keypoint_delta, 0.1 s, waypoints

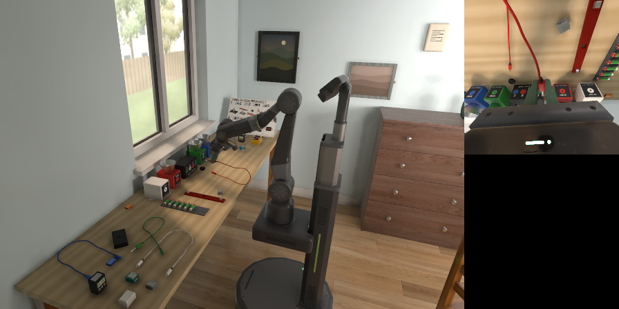R -98 704 1547, -32 93 20, -37 7 -93, 14. Base. Camera 870, 0 40 92, 100 -1 0

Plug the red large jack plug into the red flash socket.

R465534484487499480498496505 B500501500
